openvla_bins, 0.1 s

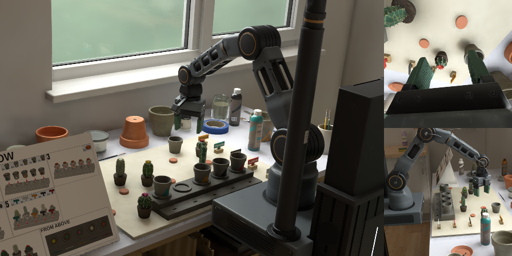R -12 -3 2010, -6 94 34, -95 -16 26, 68. Base. Camera 846, 7 -93 -35

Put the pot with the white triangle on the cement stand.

121 128 141 129 106 120 184 128 128 128
